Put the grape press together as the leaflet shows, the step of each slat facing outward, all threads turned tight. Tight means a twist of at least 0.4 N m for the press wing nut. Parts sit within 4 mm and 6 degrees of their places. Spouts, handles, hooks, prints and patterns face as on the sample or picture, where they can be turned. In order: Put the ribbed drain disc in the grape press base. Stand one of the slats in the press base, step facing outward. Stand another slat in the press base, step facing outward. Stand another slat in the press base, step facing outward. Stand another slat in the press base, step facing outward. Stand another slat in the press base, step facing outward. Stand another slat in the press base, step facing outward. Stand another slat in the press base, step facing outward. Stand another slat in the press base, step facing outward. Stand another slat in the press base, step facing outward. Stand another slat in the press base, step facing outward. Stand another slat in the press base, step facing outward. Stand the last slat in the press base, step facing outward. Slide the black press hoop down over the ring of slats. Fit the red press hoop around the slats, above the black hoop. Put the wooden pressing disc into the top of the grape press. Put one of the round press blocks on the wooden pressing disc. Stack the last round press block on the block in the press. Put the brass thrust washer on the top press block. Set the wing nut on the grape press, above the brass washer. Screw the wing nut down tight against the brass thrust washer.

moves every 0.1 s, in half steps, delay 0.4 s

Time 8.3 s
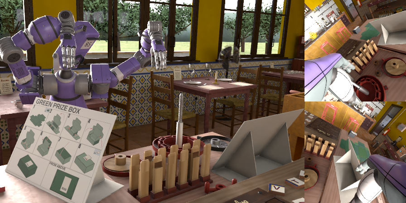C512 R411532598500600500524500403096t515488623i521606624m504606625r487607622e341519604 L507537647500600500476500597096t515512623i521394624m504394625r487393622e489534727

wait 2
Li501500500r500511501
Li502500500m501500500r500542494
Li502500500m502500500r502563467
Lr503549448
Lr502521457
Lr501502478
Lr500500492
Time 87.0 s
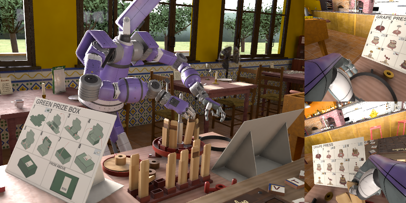C512 R550589601561567542556500417002t516538624i519557625m506554625r490533567e435554577 L596615681494582443401500511068t515495625i524412625m506412625r490459565e549541772

R500502498486482490500
R500504500488482490500
R500502500491486491500
R500502500495492495500
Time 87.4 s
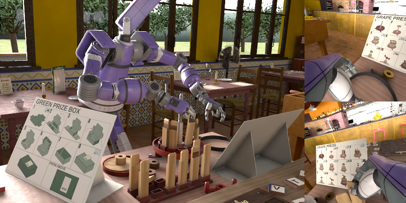C512 R550589601561567542561494421002t516538624i519557625m506554625r490533567e434555577 L596615681494582443401500511068t515495625i524412625m506412625r490459565e549541772

R500500500
hold
hold
R500506498
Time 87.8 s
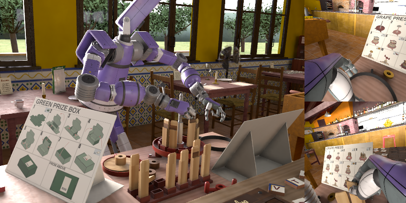C512 R550590601561566544569483429002t516538624i519557625m506554625r490533567e432554577 L596615681494582443401500511068t515495625i524412625m506412625r490459565e549541772

R502512498
R502512500
R500510500498500500500
R500512500
R500512500e502502500
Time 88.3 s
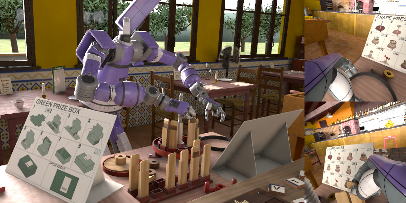C512 R550590601561566544569483430002t516538624i519557625m506554625r490533567e431555577 L596615681494582443401500511068t515495625i524412625m506412625r490459565e549541772

Re502498498
hold
hold
hold
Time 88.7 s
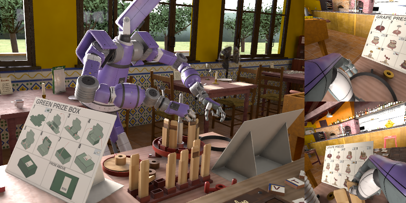C512 R550593601561566544569482430002t516538624i519557625m506554625r490533567e431556578 L596615681494582443401500511068t515495625i524412625m506412625r490459565e549541772

R500512500
R500524500
R500526500
R500522498
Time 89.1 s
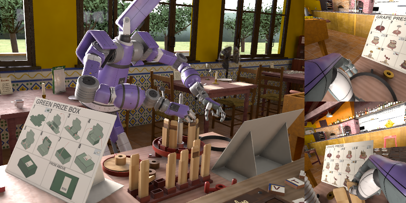C512 R550594601561566544569483430002t516538624i519557625m506554625r490533567e432556577 L596615681494582443401500511068t515495625i524412625m506412625r490459565e549541772

R498512500
R500504500
hold
hold
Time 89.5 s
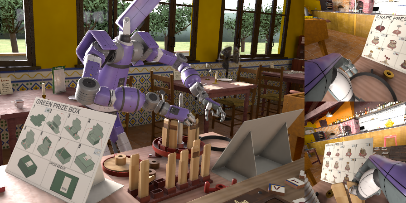C512 R550598601561566544569482430002t516538624i519557625m506554625r490533567e432558579 L596615681494582443401500511068t515495625i524412625m506412625r490459565e549541772

Rt503528487i501486495m499487493
R500500500t501510497i500495499m500495498
Rt500499500i499500500m501500500
R500496500t500499500i499501500m501501500
R500484500t500499499i500502499m500502499
R502470498t500499499i500502499m500502499
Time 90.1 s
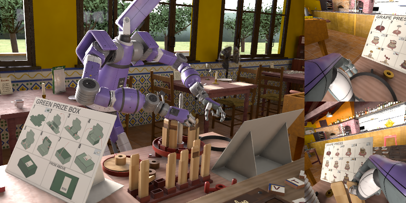C512 R550599601561566544569482430002t516538624i519557625m505554625r490533567e432559579 L596615681494582443401500511068t515495625i524412625m506412625r490459565e549541772

R508460485493502509500t499495500i500506500m500507500r500501500
R514456468487506520500t499489500i501512500m500512500r500504500
R521472452480508529500i503510501m500511501r500505499
R526490442475508538500t499494500i503505500r500505499e562438485
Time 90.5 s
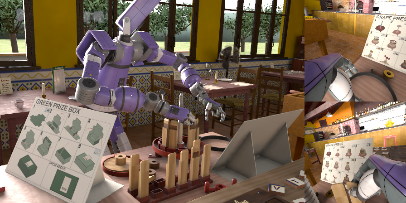C512 R550596601561566544569483430007t517535624i519559625m506556625r490533567e432558579 L596615681494582443401500511068t515495625i524412625m506412625r490459565e549541772

R525500436474508542500i503500500e568442492
R519502435472508540500i502499500r500502500e564452499
R511506438472510540500
R505506437472510540500i501500500
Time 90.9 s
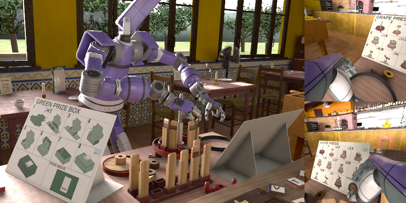C512 R553590592550580533569486429028t516525624i521570625m506568625r490537566e437549575 L596615681494582443401500511068t515495625i524412625m506412625r490459565e549541772

R499506436472510540500
R493510434472510540500
R489510435473508540500
R487510435473508540500
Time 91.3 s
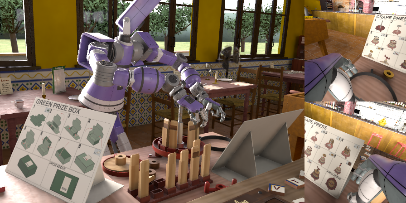C512 R555592577524596512567493426030t515524624i523569625m506569625r490540566e451538574 L596615681494582443401500511068t515495625i524412625m506412625r490459565e549541772

R489512435472510540500e559486530
R488512433472510540500e564490535
R491512435471508539500
R489514441473508536500
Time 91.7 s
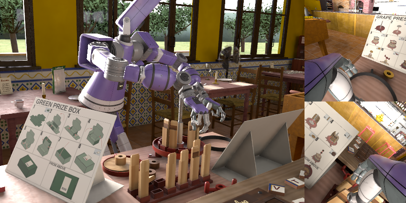C512 R552594562494600492564498423030t515524624i524569625m506569625r490540566e463534577 L596615681494582443401500511068t515495625i524412625m506412625r490459565e549541772

R492510457480506527500
R494506471486504518500
R498504486
hold
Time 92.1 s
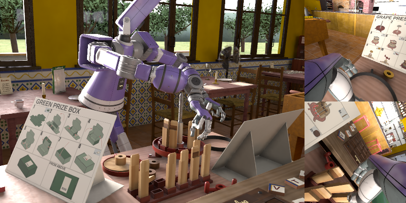C512 R548596547464590474559500419030t515524624i524569625m506569625r490540566e476532584 L596615681494582443401500511068t515495625i524412625m506412625r490459565e549541772

hold
hold
R500512500t500504500i500496500m500495500
R500524500
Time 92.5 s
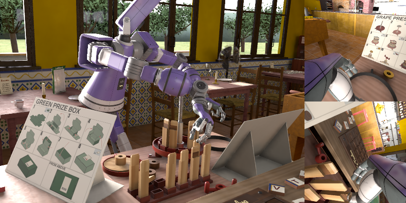C512 R547597542453583469556501417030t515524624i524569625m506569625r490540566e484535591 L596615681494582443401500511068t515495625i524412625m506412625r490459565e549541772

R500536500t500504500i500496500m500495500
R502540502t500504500i500495500m500495500
R502536502m500495500
R500528500t500503500i500495500m500494500
R500516500t500504500i500495500m500494500
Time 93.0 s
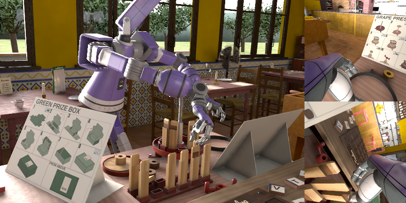C512 R546599542454583469556500417024t515527624i524566625m506565626r490540566e484536591 L596615681494582443401500511068t515495625i524412625m506412625r490459565e549541772

Rt500504500i500495500m500494500
Rt500504500i500495500m500494499
Rt500502500i500495500m500497499
Rt500499500i500495500m500500499
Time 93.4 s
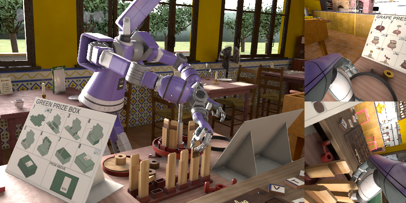C512 R547607542454583469556500417014t515531624i524561625m506559626r490540566e486541595 L596615681494582443401500511068t515495625i524412625m506412625r490459565e549541772

Rt500508498i499497499m500496498
Rt502525490i497490495m499488494r500501498
Rt505539481i496484492m499482490r500500497
Rt506541477i496481490m498480488r500494500
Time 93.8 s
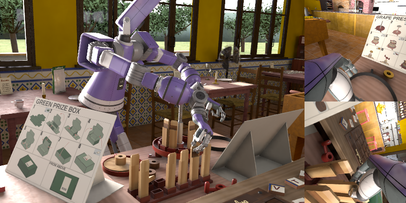C512 R547608542454583468557500417006t515533625i524555626m506554626r490540566e486541595 L596615681494582443401500511068t515495625i524412625m506412625r490459565e549541772

Ri495481490r500495500
Rr500496502
Rt505539478r500497502
hold
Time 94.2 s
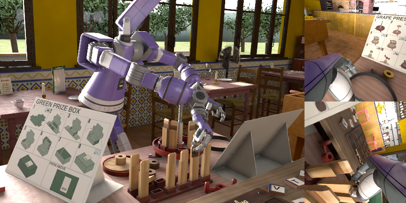C512 R547608542454583469556500417003t515535624i524554625m505553625r490540564e486541595 L596615681494582443401500511068t515495625i524412625m506412625r490459565e549541772

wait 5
R500484500
R500464500
R500434500
R500412502e486444474
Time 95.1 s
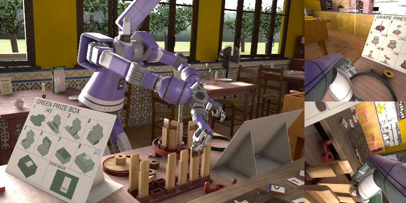C512 R547608542454583468557500418002t515536624i522554625m507553625r490533567e486541595 L596615681494582443401500511068t515495625i524412625m506412625r490459565e549541772

R500398500e486436476
R500394500e489440481
R500394500e490446487
R502394502e495446495
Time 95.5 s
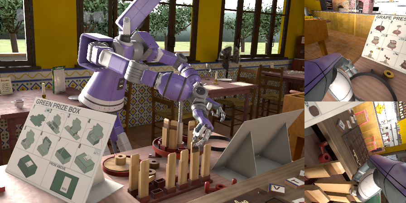C512 R547600542454583468557500418002t515536624i522554625m507553625r490533567e484537592 L596615681494582443401500511068t515495625i524412625m506412625r490459565e549541772

R506404515500496502500
R513416531500490502500
R525458559500478500500
R536496584500468500500
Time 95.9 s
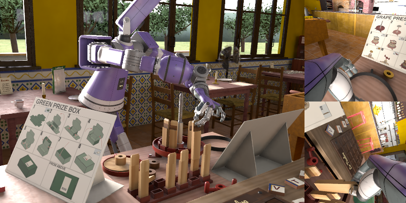C512 R547578542454583468557500418002t515536624i522554625m507553625r490533567e481524587 L596615681494582443401500511068t515495625i524412625m506412625r490459565e549541772

R540518595500466500500e505500503
R540522597500466500500e511500508
R536526598500464500500e511506508
R532528596502464500500e514508510
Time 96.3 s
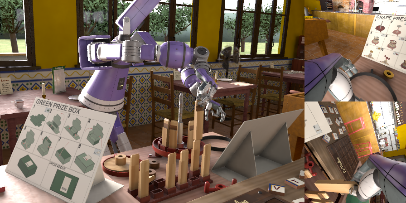C512 R550561549457583464564500423002t515536624i522554625m507553625r490533567e480516587 L596615681494582443401500511068t515495625i524412625m506412625r490459565e549541772

R528532595502464500500
R524534596500466500500
R522538596500466500500
R518540596500464500500
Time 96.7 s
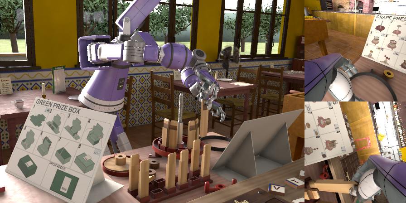C512 R559566569468582454582500442002t515536624i522554625m507553625r490533567e481516588 L596615681494582443401500511068t515495625i524412625m506412625r490459565e549541772

R516542597502464502500e516516516
R516542597502464502500e521514521
R513542593500466500500e521518521
R507542592500466500500e517522520
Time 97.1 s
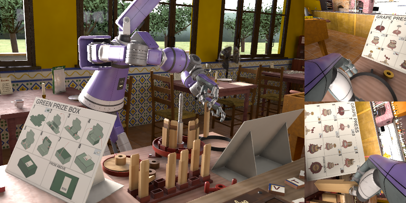C512 R565573590481583447594500466002t515536624i522554625m507553625r490533567e485520590 L596615681494582443401500511068t515495625i524412625m506412625r490459565e549541772

R480536572502472500500e500518500
R450528546502480500500e481512482
R444520518e476508475
R460506502 L500498498
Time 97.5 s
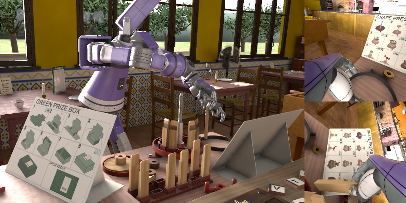C512 R569582611495583444600501492002t515536624i522554625m507553625r490533567e489524595 L596615681494582443401500511068t515495625i524412625m506412625r490459565e549541772

R479506497500500500500
R494500499
hold
hold
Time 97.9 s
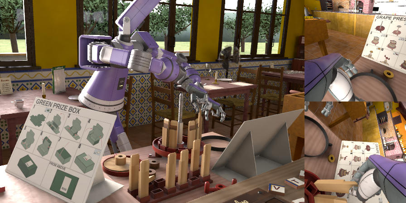C512 R562588622504583444600500508002t515536624i522554625m507553625r490533567e487526593 L596615681494582443401500511068t515495625i524412625m506412625r490459565e549541772

R502500500500498502500
R502502502500496502500
R502504502498492502500
R500508500498490502500
R500506500498490502500
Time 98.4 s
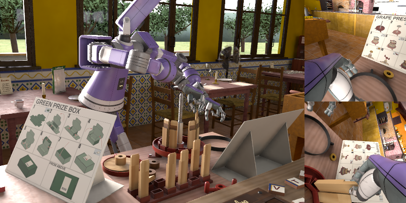C512 R559589621504583444600500508002t515536624i522554625m507553625r490533567e485527591 L596615681494582443401500511068t515495625i524412625m506412625r490459565e549541772

R500504500
R500502500500496500500
hold
R500500500
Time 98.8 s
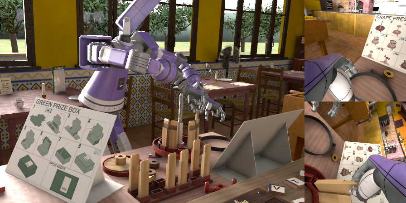C512 R560590622506583444599502513002t515536624i522554625m507553625r490533567e485527591 L596615681494582443401500511068t515495625i524412625m506412625r490459565e549541772

hold
hold
R500502500
R500506500
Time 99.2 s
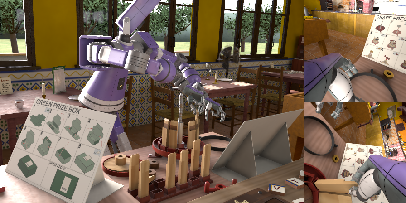C512 R560590622508582444599502517002t515536624i522554625m507553625r490533567e484527590 L596615681494582443401500511068t515495625i524412625m506412625r490459565e549541772

R500510500
R500510500
R500512500
R500510500
R500506502
hold
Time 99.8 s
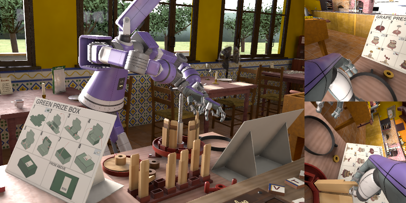C512 R560591622507582444599502516002t515536624i522554625m507553625r490533567e484528590 L596615681494582443401500511068t515495625i524412625m506412625r490459565e549541772

R500500500
hold
R500502500
R500512500
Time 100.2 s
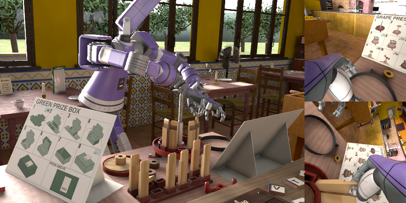C512 R560593622507582444599502517002t515536624i522554625m507553625r490533567e485529591 L596615681494582443401500511068t515495625i524412625m506412625r490459565e549541772

R500522500
R500524500
R500522500e503506504
R500514500
hold
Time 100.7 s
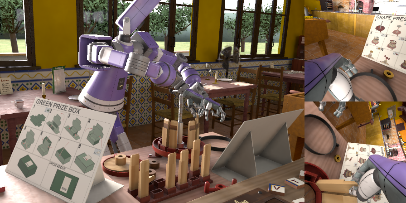C512 R560595622507582444599502517002t515536624i522554625m507553625r490533567e485530591 L596615681494582443401500511068t515495625i524412625m506412625r490459565e549541772

hold
R500500500t502521492i499490496m499490495
Rt501500500i500499500m500499500
R500498500t500499500i500501500m500501500
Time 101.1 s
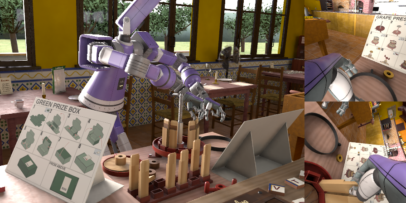C512 R560599622508582444599502517002t515536624i522554625m507553625r490533567e485532592 L596615681494582443401500511068t515495625i524412625m506412625r490459565e549541772

R500496500t500499500i499502500m499502500
R500482500t500499499m500502499
R500464500t500499499i500503499m500502499
R500436500502504500500t499493500i500508500m500510500r500503500
R502414500502510500500t499490500i501512500m500514500r500504500e499450496
R502398498502516500500t499493501r500505501e504440501
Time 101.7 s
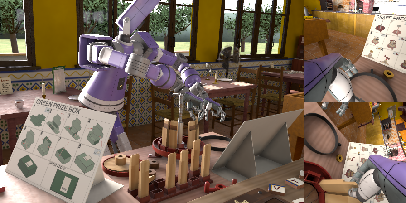C512 R560598622507582444599502517007t516533624i522556626m507555626r490533567e485531591 L596615681494582443401500511068t515495625i524412625m506412625r490459565e549541772

R499400494504520499500i501505500r500504500e500444502
R488410475506524497500m499501500r500503499e489454494
R477426451506528497500e473462480
R463470429506526497500i501500500e457486466
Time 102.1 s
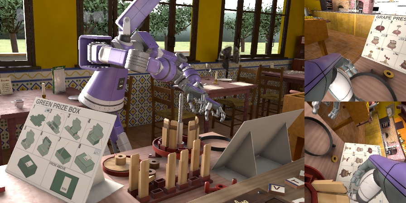C512 R560585622506583444599502513022t515527624i522564625m507564625r490535567e485524590 L596615681494582443401500511068t515495625i524412625m506412625r490459565e549541772

R455500414504524497500e443502458
R453522410504522497500e439514456
R452528408504522499500e437518459
R455526410504520499500e436518465
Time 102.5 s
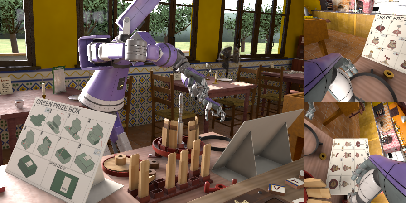C512 R557566616498585447600500496030t515524625i523569625m506569625r490540566e482514588 L596615681494582443401500511068t515495625i524412625m506412625r490459565e549541772

R455524410504520497500e435514469
R453528410504520497500e435514473
R453528412504520497500e438516477
R453524410504522497500e439514481
